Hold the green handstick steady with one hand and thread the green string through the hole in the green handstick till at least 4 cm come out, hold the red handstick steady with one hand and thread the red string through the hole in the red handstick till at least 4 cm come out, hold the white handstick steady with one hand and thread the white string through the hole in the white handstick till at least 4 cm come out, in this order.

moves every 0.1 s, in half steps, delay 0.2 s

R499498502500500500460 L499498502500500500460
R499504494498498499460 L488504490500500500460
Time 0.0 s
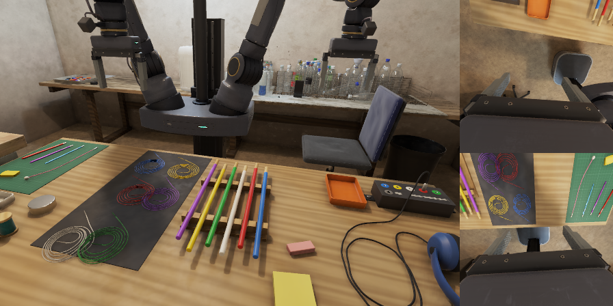C526 R429540423500600500402500518110e401458492 L584539435500600500402500518110e544457498

R501514483496492499460 L471512473497500500460
R504522470496486499460 L452520452
R506528461494482498460 L436526436497500500500
R508534452493480496460 L428532427496500502460
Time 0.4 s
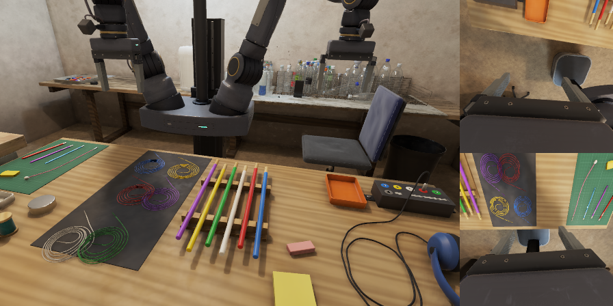C526 R429542420500600499401501514084e401459491 L580541431500600499402500518103e545457497

R508536447491478498460 L424532426494500501460
R511538444491478498460 L424532426494500501460
R509538445490478497470 L425532427494500501465
R511538444490476497500 L425532424
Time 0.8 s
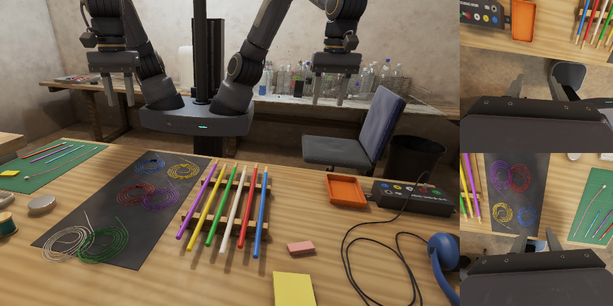C526 R431549410502600494400502499031e403462483 L566547415499600497402500518046e548459489

R509538445490476497500 L425532424494502501500
R509538445490476497500 L425532424
R508538444490478497500 L425532424494500501500
R509536445491478498500 L427530426494500501500
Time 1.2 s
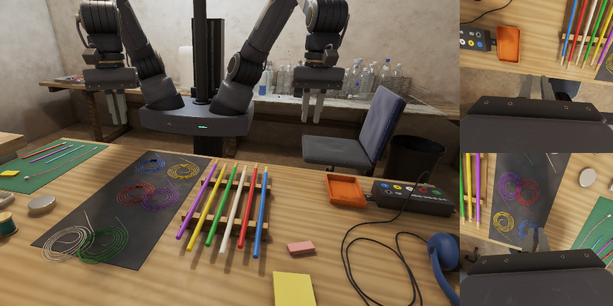C526 R434558397506599489402504482008e404468473 L550555399499600494402500518018e550464476

R509536448491476498500 L427532426493500502500
R511536446490476497500 L425532424
R511536446490478497500 L428532427494500501500
R509536445490478497500 L427532426494500501500
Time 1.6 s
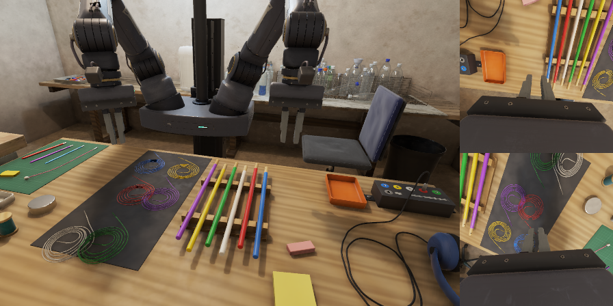C526 R436566386510598484406504465008e405475463 L535562383498600491402500518018e547470461

R509538445490476497500 L427532426494500501500
R509538445490476497500 L425532424494500501500
R511536446491478498500 L427532426
R511534449491478498500 L425532427496500502500
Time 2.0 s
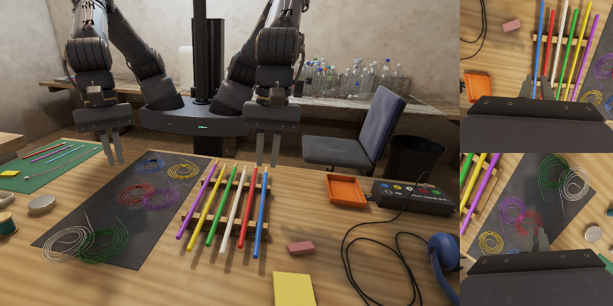C526 R438574374516597480414504450008e404485455 L520569366498599488402500518018e540479446

R510532454491480498500 L428532427494500501500
R508528460491482498500 L431528432494500501500
R507524464493484496500 L438526437494500501500
R506522468494486498500 L448522446
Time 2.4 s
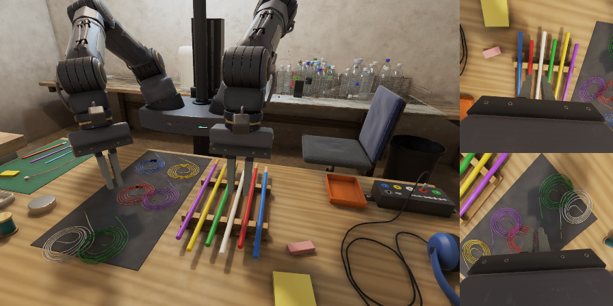C526 R441582363520595477422502437008e405497447 L505576350498599486402500518018e529492432

R505520473496490499500 L456518456496500502500
R504512483496492499500 L471510473
L488504490
hold
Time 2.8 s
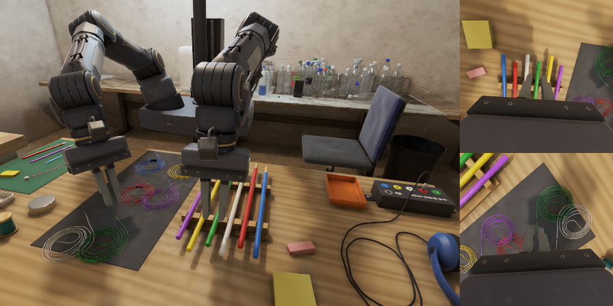C526 R442586356524594476429500430008e406506443 L494581339497599484402500518018e518506424

R500498503
hold
hold
hold
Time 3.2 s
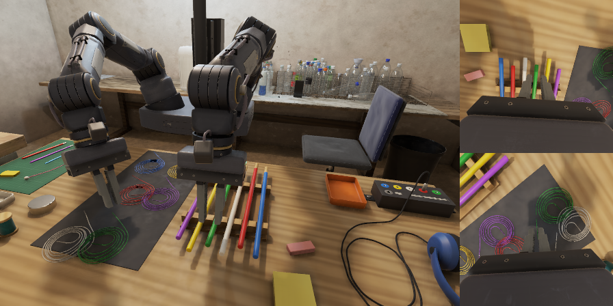C526 R442587356524594476429500429008e406507442 L494581339497599483402500518018e516508423

R500496503 L501496506
hold
R499496504 L501496506
L499498504
hold
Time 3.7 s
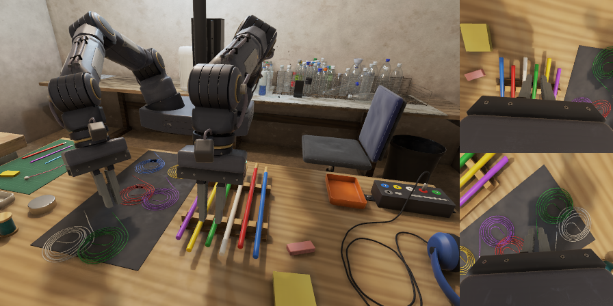C526 R442586356524594476429500429008e406507442 L494581339497598483402500518018e517508424

R499502502 L499502504
R500514500 L500516503498502499500
R500526500 L500530503
R502530501 L500538503500502500500
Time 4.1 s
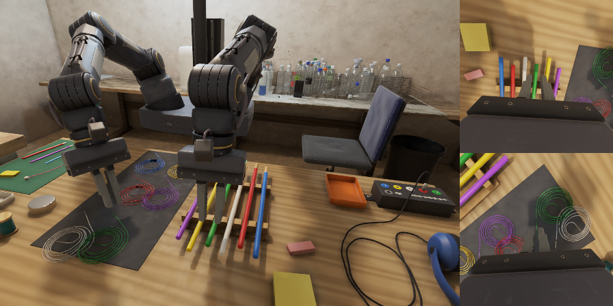C526 R442587356524594476429500429008e406507442 L494581339497598483402500518018e517507424

R502528501 L500536503
R500522503 L500530503
R499514502 L500524503
R500506503 L500512503
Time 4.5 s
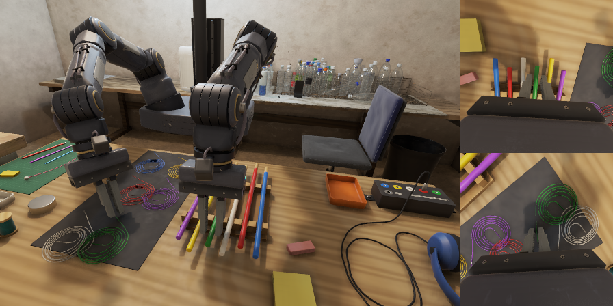C526 R442593355524594476429500429008e407510441 L494589339497598483402500519018e517510423

R500502503
hold
hold
hold
hold
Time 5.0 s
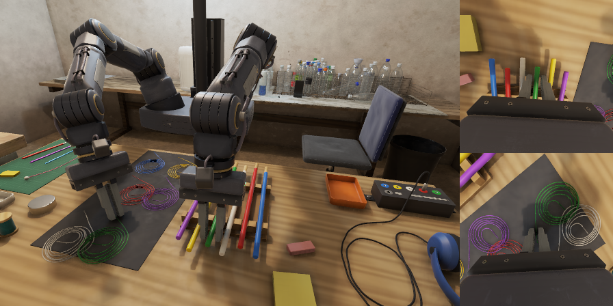C526 R442594355524594475429500429007e407511441 L494592339497598483402500519018e517512422

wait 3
R500502503502500501497 L500498503500500500494
hold
R500502503500500500500
L499498502500500500496
hold
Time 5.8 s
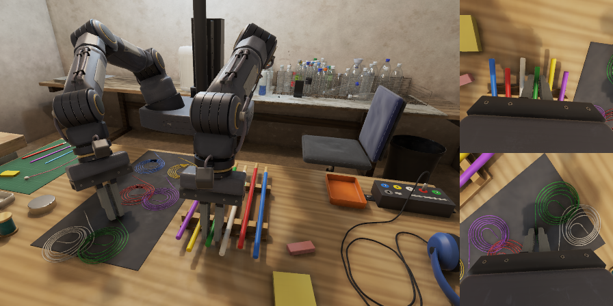C526 R442594355524594476429500429007e407512440 L494592339497598483402500519012e517512422

L499498504500500500497
L499498504
hold
R499490504 L499484502
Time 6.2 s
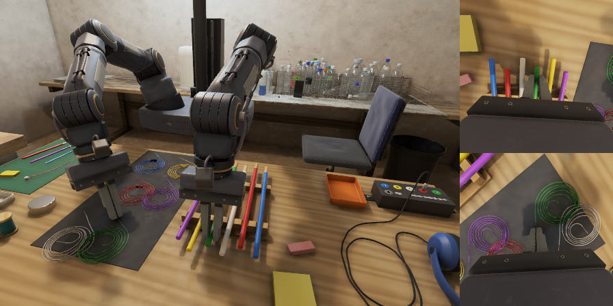C526 R442594355524594476429500429001e407512440 L494591339497598483402500519009e517512422

R499470504 L499462502
R505444509500496500500 L509440511500496497500e511474509
R515426520500488500500 L528432523501486496500e518456515
R523430535500478500500 L547444534504476495500
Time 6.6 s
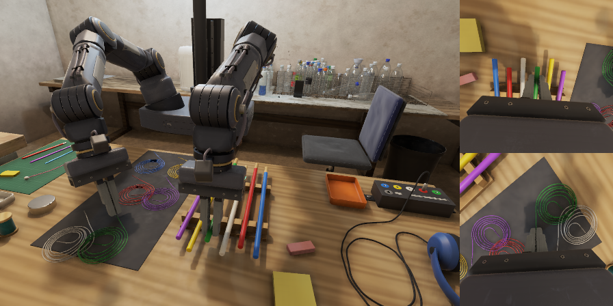C526 R442591355524594476429500429001e407510441 L494587339497598483402500519009e517511423

R531456547500468500500 L555472540505470494500
R535478552500462500500 L559492544506466492500
R535490552500462500500 L559498544506464490500
R533494554500460500500 L560498547506462490500
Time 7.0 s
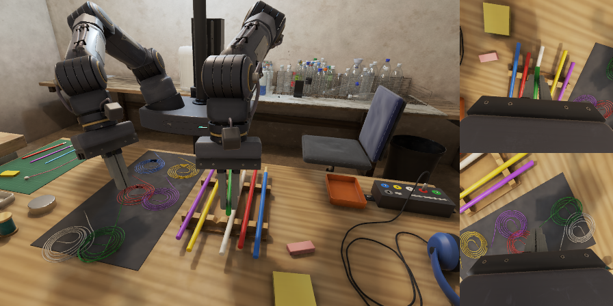C526 R447579363528594480443500418001e405501445 L504578346504599486400504501009e522500427

R533494551501460498500 L558498549508464491500
R531496550501460498500 L557498547506464492500
R531496550500460500500 L557498547505464491500
R530494548500460500500 L553498549505466491500
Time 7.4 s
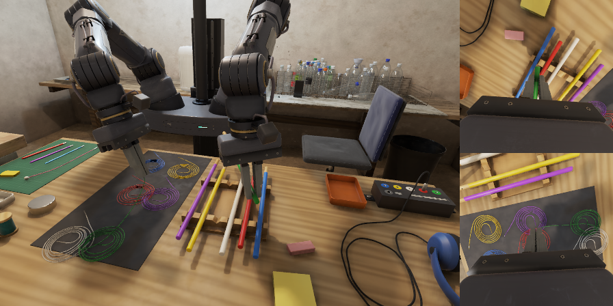C526 R455578373533594490469500405001e403498447 L516578355513599492404511475009e525493431

R530494548500460500500 L553496549508464491500
R528494547500462500500 L551496548508464491500
R527496546500460500500 L550498549506464492500
R527494546501460498500 L550496552505464491500
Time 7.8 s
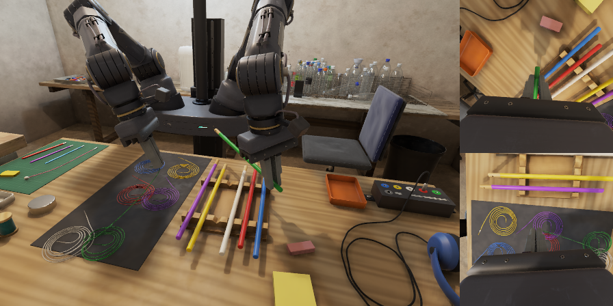C526 R461577383534594499497500400001e402497447 L527578365520598501414518452009e527488435

R526496547501460498500 L549496551505466491500
R526496547500460500500 L547494553508464491500
R527496546500462500500 L547494553508464491500
R528494547500460500500 L547494553506464492500
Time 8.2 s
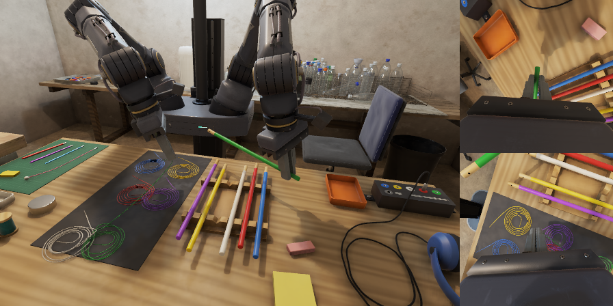C526 R467576392533594509526500403001e403497447 L538578375525596510430525433009e529484438

R527494546500460500500 L545496553505464491500
R527494546500460500500 L545496553506464490500
R524496546500462500500 L542494553506466492500
R526496547500460500500 L541494550506466492500e519496508
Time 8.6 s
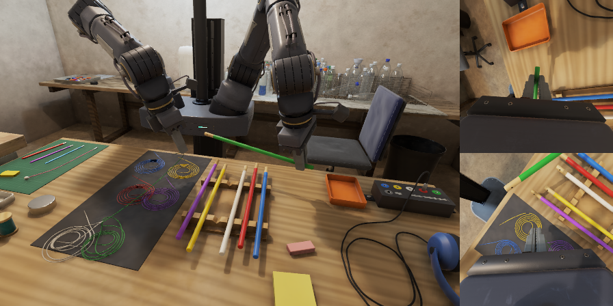C526 R472576401529594518552500415001e405496447 L548577386527594521452532418009e531481441

R526494547500460500500 L537494546505470494500
R527494549500460500500 L532496543505474494500
R527494549500462500500 L524496533504480495500
R527494549500460500500 L516496524504486495500
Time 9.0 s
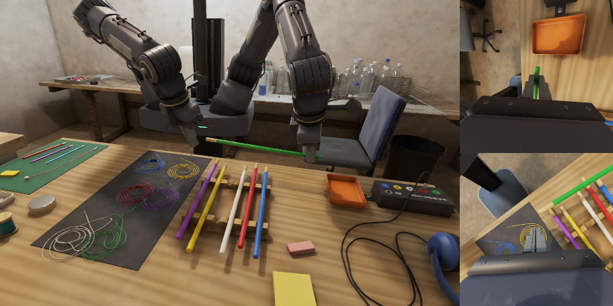C526 R478575411523594525575500433001e409496447 L556576395525592531474537411009e535480443

R527494549500462500500
R529494550501462498500e525508495 L501498506500498500500
R529494553500460500500e527508496
R530494538500464500500
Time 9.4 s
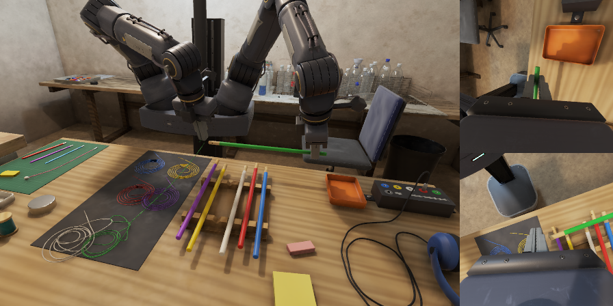C526 R484574421515594531590500457001e414496447 L559576399525590535482540410009e536479444

R530494514500472500500
R523498488500482500500
R514498470500492500500 L497498500
R506500474
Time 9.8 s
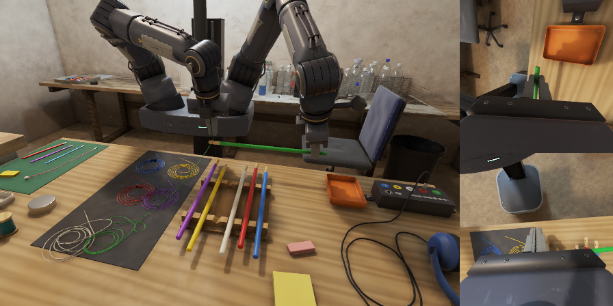C526 R490573426507594533598500479001e420498446 L559576399524591535482539410009e536479444

R502498488
hold
R499498502
hold
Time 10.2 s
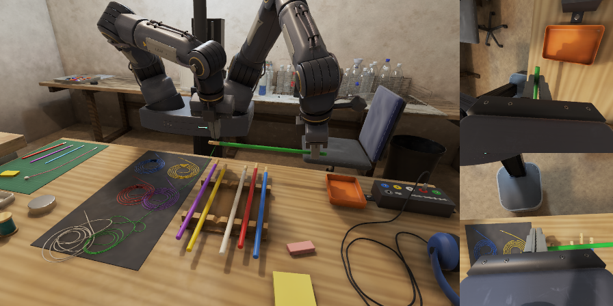C526 R492573421506594534598500481001e425501444 L559576399524591535482539410009e536479444

hold
hold
L499496504508500496500
L499496504519500495500
L497498503525500495500
